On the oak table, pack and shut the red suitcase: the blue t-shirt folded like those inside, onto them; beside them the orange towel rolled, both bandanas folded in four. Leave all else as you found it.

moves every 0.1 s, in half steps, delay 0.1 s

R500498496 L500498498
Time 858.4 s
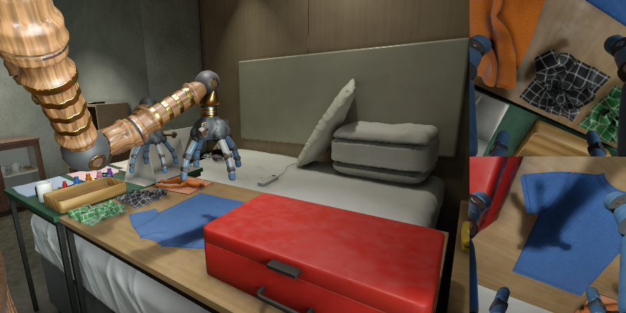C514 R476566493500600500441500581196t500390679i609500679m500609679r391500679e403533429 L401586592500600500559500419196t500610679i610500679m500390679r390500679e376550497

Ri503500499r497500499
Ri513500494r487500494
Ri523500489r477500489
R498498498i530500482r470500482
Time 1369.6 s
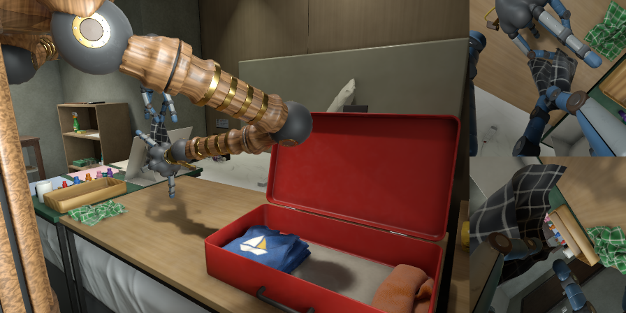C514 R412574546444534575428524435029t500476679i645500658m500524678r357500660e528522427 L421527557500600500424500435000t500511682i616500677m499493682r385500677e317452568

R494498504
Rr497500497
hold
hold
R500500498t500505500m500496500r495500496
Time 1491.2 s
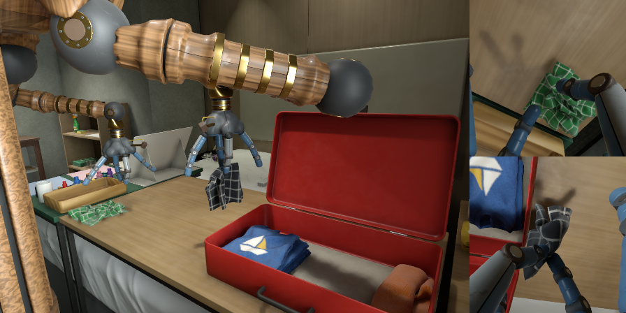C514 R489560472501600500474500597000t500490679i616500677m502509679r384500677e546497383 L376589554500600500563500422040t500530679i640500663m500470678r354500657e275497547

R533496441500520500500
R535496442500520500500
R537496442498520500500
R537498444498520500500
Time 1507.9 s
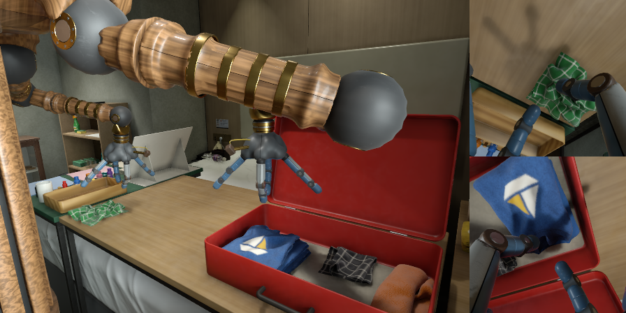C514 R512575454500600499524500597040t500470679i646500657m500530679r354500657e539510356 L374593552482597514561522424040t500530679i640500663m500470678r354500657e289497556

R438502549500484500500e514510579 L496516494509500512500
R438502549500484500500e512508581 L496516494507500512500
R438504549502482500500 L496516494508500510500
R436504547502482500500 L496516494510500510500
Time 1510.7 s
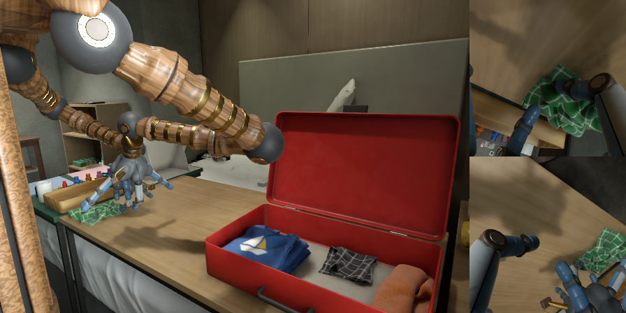C514 R402592493480595525442468575040t500470679i646500657m500530679r354500658e512537439 L371614550458586530552549430040t500530679i640500663m500470678r354500657e311512562

R486500495
hold
hold
R500500498
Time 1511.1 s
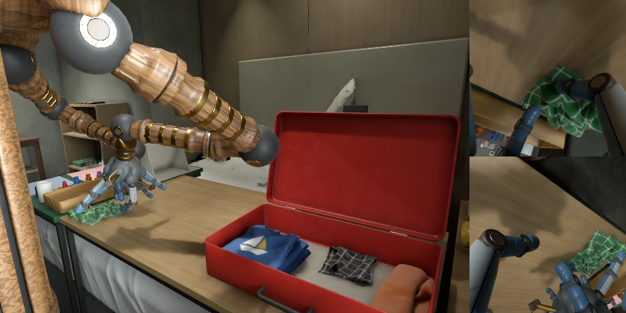C514 R399592493479594526441466573040t500470679i646500657m500530679r354500658e511537439 L371614550458586530552549430040t500530679i640500663m500470678r354500657e311512562

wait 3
L498500498
hold
L500498498
hold
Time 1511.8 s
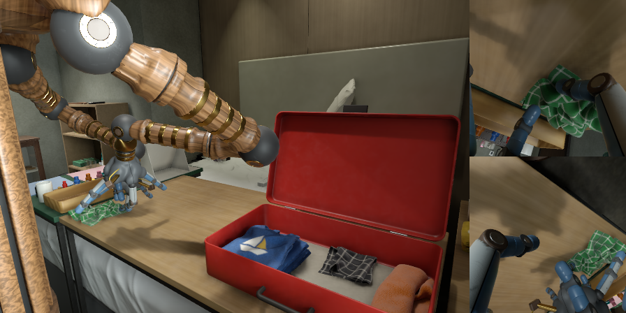C514 R399592493479594526441466573040t500470679i646500657m500530679r354500658e511537439 L371615550458586530552549430040t500530679i640500663m500470678r354500657e311512562

hold
L500498498
hold
L500500498
hold
L498500498
hold
L500500500
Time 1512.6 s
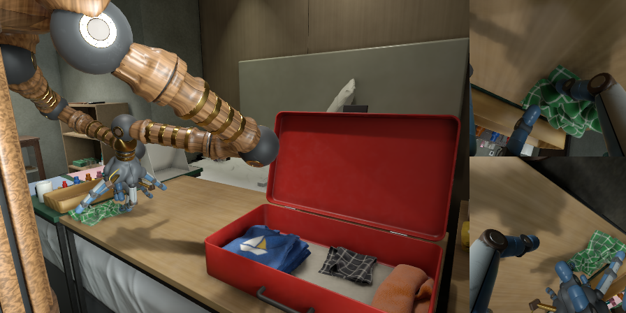C514 R399592493479594526441466573040t500470679i646500657m500530679r354500658e511537439 L371615550458586530552549430040t500530679i640500663m500470678r354500657e311512562

L500500500
hold
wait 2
L498500498
L498502498
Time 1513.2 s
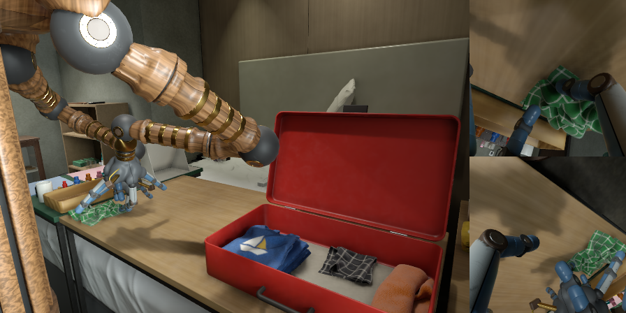C514 R399592493479594526441466573040t500470679i646500657m500530679r354500658e511537439 L370615551458586530552549430040t500530679i640500663m500470678r354500657e311512562

hold
L500502498
hold
L498500498
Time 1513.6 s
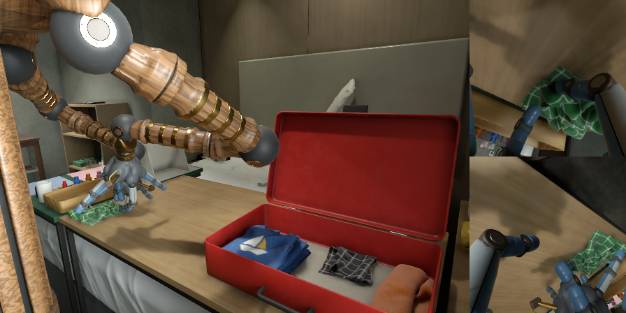C514 R399592493479594526441466573040t500470679i646500657m500530679r354500658e511537439 L370616551458586530552549430039t500529679i640500663m500470678r354500657e311512562

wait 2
L500500498
Lt500502500
L502500500
L504500502t500502501
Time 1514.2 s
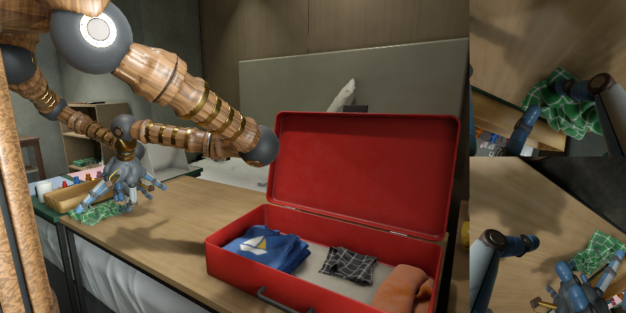C514 R399592493479594526441466573040t500470679i646500657m500530679r354500658e511537439 L370616551459586530552549430039t500529678i640500663m500470678r354500657e310512562

L510500502t500502501
L514502505
L518502507t500503501
L520502509t500504502
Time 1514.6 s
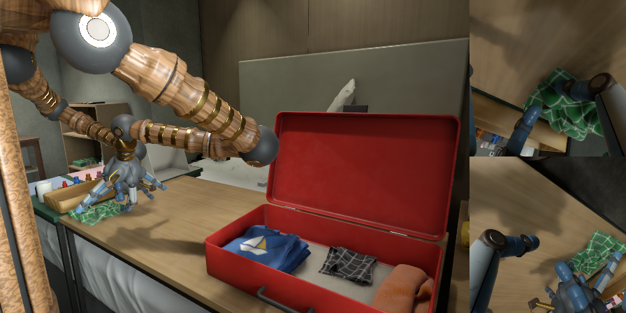C514 R399592493479594526441466573040t500470679i646500657m500530679r354500658e511537439 L372616552458586530552549430038t500528678i640500663m500470678r354500657e313513562

L520504511
L522504511t500505503
L522504511t500507503
L522504511502500500500t500508504
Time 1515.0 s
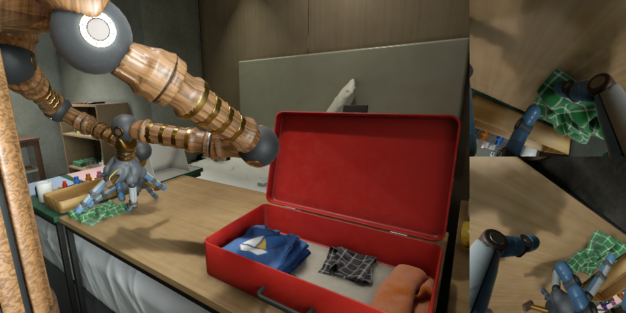C514 R399592493479594526441466573040t500470679i646500657m500530679r354500658e511537439 L377617555458586529552549430036t500526677i640500663m500470678r354500657e316514563

L522504511t500509504
L522506511t500510504
L522506511t500511505
L524506509t500513505
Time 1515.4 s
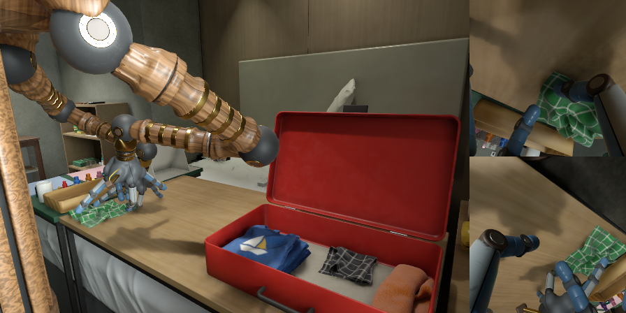C514 R399592493479594526441466573040t500470679i646500657m500530679r354500658e511537439 L382617557458586530552549430035t500525677i640500663m500470678r354500657e320515563

L524506509t500514506
L524506509t500515506
L522506509t500516506
L524508511t500517507
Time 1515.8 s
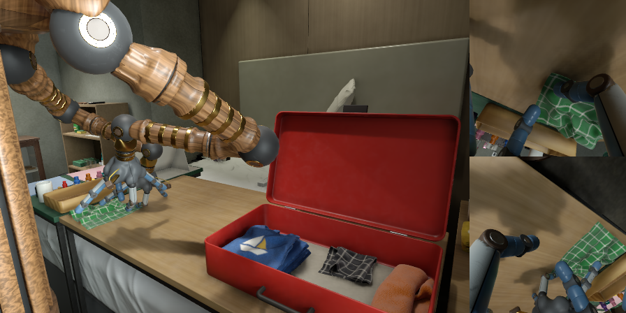C514 R399592493479594526441466573040t500470679i646500657m500530679r354500658e511537439 L387617560458586530552549430035t500525677i640500663m500470678r354500657e324516564

L524508511t500518507
L522506509t500519507
R502500498 L516508507t500520507
L512508505502500500500t500521507
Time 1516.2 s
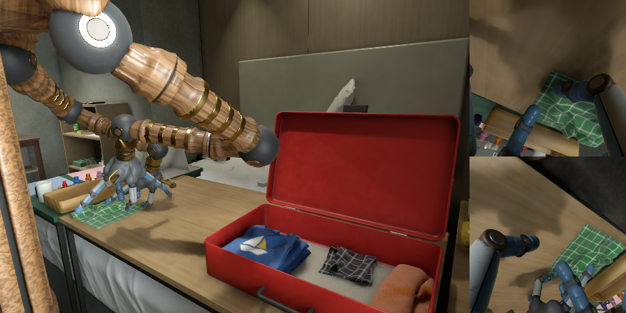C514 R399592493479594526441466573040t500470679i646500657m500530679r354500658e511537439 L391617562458586530552549430036t500525677i640500663m500470678r354500657e327517564

L508506502t500522508
R500498498 Lt500522508
Lt500522508
L502510498t500523507
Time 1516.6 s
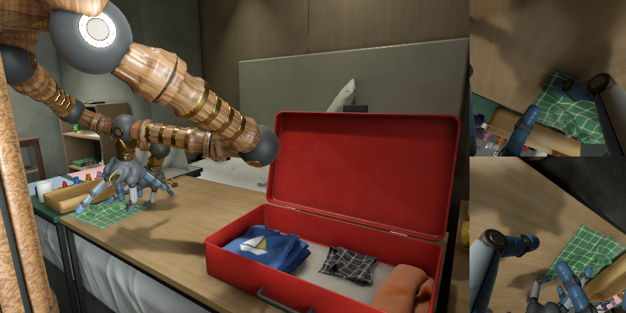C514 R399592493479594526441466573040t500470679i646500657m500530679r354500658e511537439 L392617563458586530551550430037t500527677i640500663m500470678r354500657e328517564

Lt500523507
hold
L500510498500498498500
L500508498498498494500t500523508
L498508498498496492500
R498498500 L494508500498494490500
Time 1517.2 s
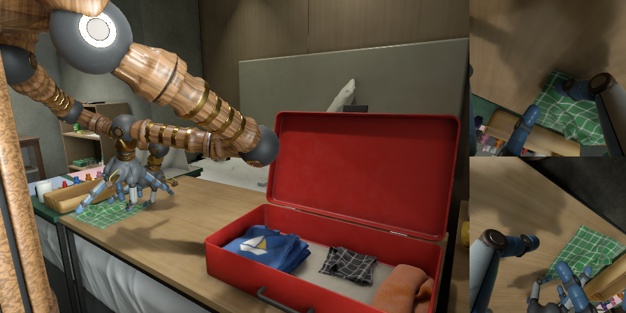C514 R399592493479594526441466573040t500470679i646500657m500530679r354500658e511537439 L392616563461588528554547430038t500528678i640500663m500470678r354500657e325517564

R492500502 L494508500497494488500
R486500505498498500500 L494508500497494488500
R479500511496498498500 L496508498497494488500
R475502515 L496508498495494488500t500520506
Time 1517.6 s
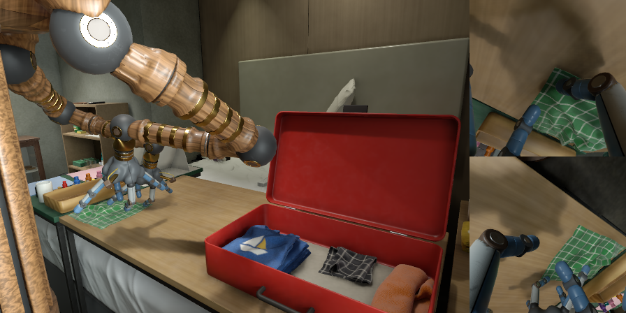C514 R396592494479595525440468573040t500470679i646500657m500530679r354500658e508538443 L391616563468592524561539431040t500530679i640500663m500470678r354500657e317517562

R469504517498500498500 L496510498495494488500e466502490
R467504519496498496500 L496510496495494488500t500518505
R469508519496498496500 L496510496495494488500
R469508519496498498500e466494537 L496512496495494488500t500516505
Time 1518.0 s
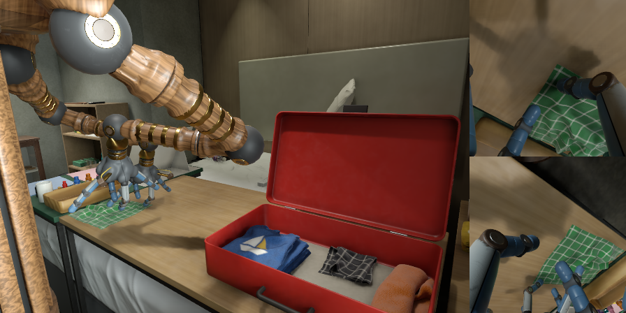C514 R389594499482596522439472574040t500470679i646500657m500530679r354500658e500538451 L391617563476595518568530433042t500532679i640500663m500470678r354500657e309517559

R469508517496498498500 L496512496495494488500t500515505
R469508519496498496500 L496512496495494488500t500514505
R469510519 L496512496495494488500t500513505
R469510519498500498500 L496512496495494488500
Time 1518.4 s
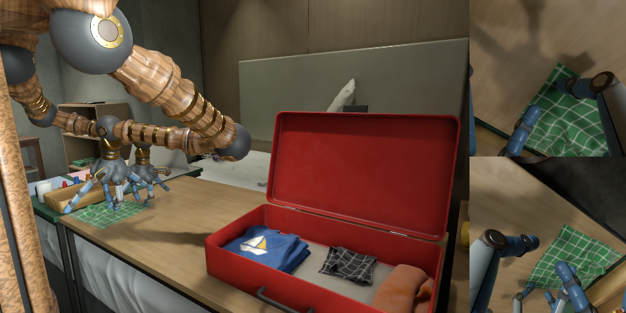C514 R382596503484597518437476574040t500470679i646500657m500530679r354500658e492537458 L390618563485598513573520435042t500532679i640500663m500470678r354500657e301519555

R471510517496498496500 L496512496492494490500t500512505
R471510517496498496500 L498512496490496490500t500512505
R471510519496498496500 L498512498492498490500t500511504e479504487
R469512517494498496500 L496512498492498490500t500510504
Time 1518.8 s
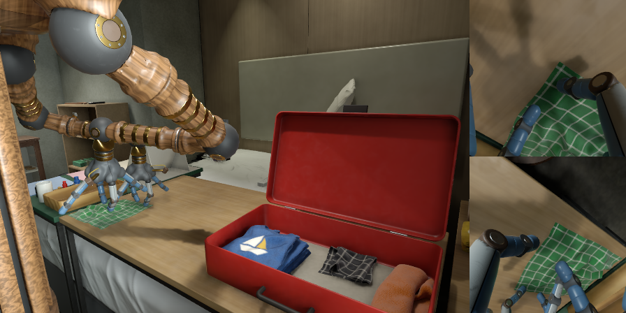C514 R376599507487598514435481574040t500470679i646500657m500530679r354500658e483537464 L390618563494600506576509436042t500531679i640500663m500470678r354500657e295520552

R469514517494498496500 L496512498492498492500
R471516517494498496500e457490528 L498512498494498494500t500509504
R471516517494498494500e457488528 L498510496496498496500
R473516517496498494500e457492524 Lt500508503
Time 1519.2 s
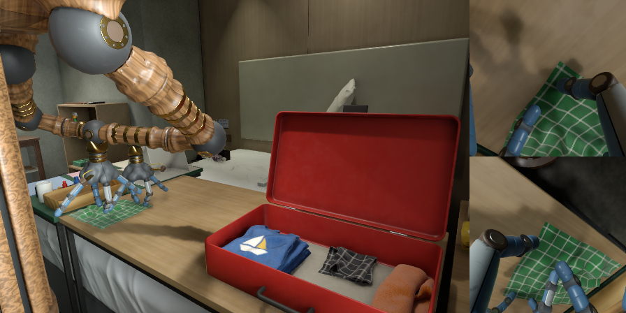C514 R369603511491599509433488573040t500470679i646500657m500530679r354500658e473535470 L389619563500600500577500437042t500531679i640500663m500470678r354500657e291520549

R473520515494498496500e457496520
R477524515494498496500e459496518 Lt500507503
R481526513494500494500 Lt500507503
R486530509496500494500 Lt500506503
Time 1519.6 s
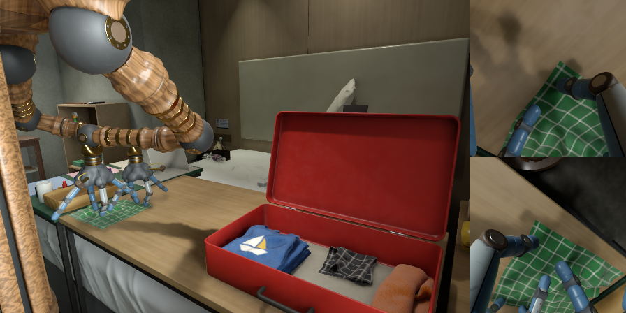C514 R364608515496600504432495573040t500470679i646500657m500530679r354500658e464534474 L389619563500600500578500437041t500531679i640500663m500470678r354500657e290520549

R488532507496500496500
R492532506
R494530504498500498500 Lt500505502
R496526500
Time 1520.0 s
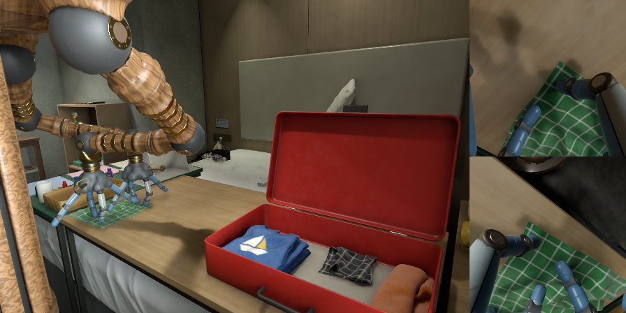C514 R362615516499600501432499573040t500470679i646500657m500530679r354500658e458536475 L389619563500600500578500437041t500531679i640500663m500470678r354500657e290520549

R498518498500500498500
R500510498
R500504498500500500500
Lt500504503m500500501
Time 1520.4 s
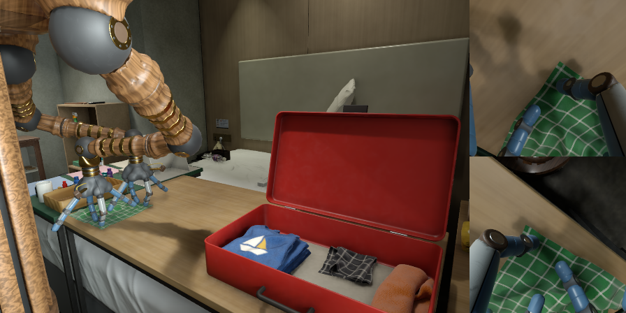C514 R362618516499600500432500573040t500470679i646500657m500530679r354500658e457537475 L390619563500600500578500437041t500530679i640500663m500470678r354500657e290520549

hold
Lt500504502
hold
R500500500 L498506496
R500502498
R500502498 Lm500499500
L500504496t500503501
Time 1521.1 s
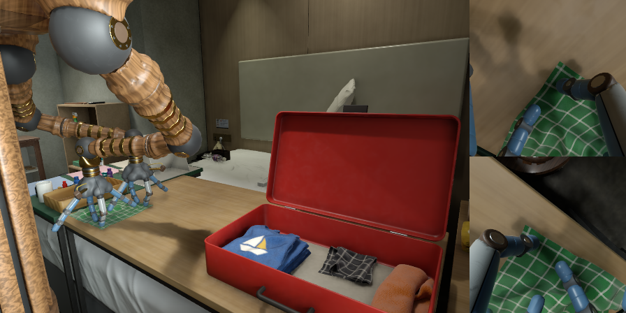C514 R362619517499600500432500573040t500470679i646500657m500530679r354500658e457537474 L389619563500600500578500437040t500530679i640500663m500471679r354500657e290520549

hold
hold
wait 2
R502502498 Lt500503501
L498504496
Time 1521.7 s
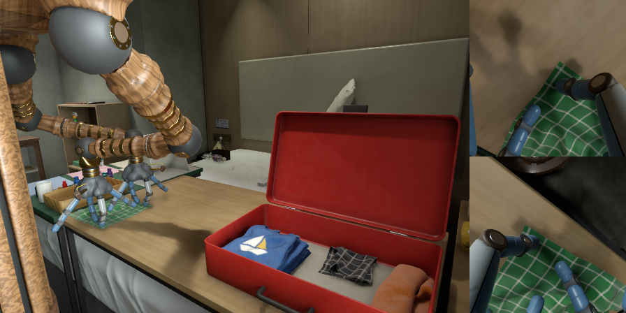C514 R362619517499600500432499573040t500470679i646500657m500530679r354500658e457537474 L390619563500600500578500437040t500530679i640500663m500470679r354500657e291520549

R500502498
Lt500502501m500499500
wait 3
R500502496
Lt500502501
R500504498
Lm500499501
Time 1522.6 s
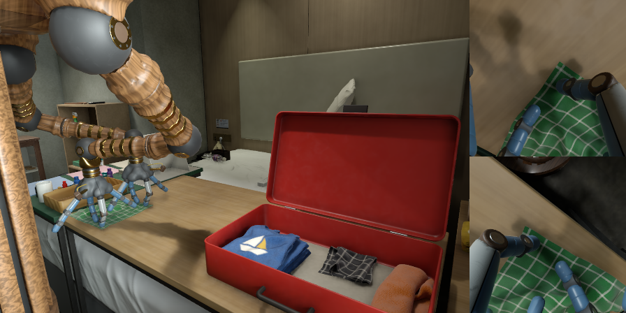C514 R362619517500600500432500573039t500471679i646500657m500529679r354500658e457537474 L390619563500600500578500437040t500530679i640500663m500470679r354500657e290520549

Rt500499501
hold
Lt500501502
Lt500501501
Rt500504500m500496500 Lt500495500m500505500
L498506498t500494500
Rt500504500m500495500 Lm500505500
R500502496t500504500m500496500 Lt500496500m500505500
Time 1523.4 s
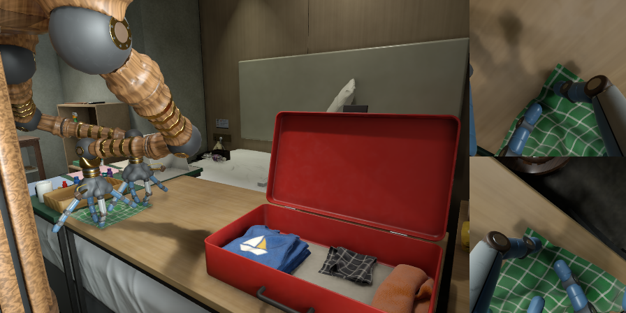C514 R362619517500600500432500573030t500476678i646500657m500525678r354500658e457537474 L390619563500600500578500437029t500523679i640500663m500475679r354500657e291520549

Rt500504501m500496501 Lt500496500m500505500
Rm500496500 Lt500496500m500504500
R500504498t500504500m500495500 Lt500497501m500504501
Rt500505500m500495500 Lt500497501m500504501
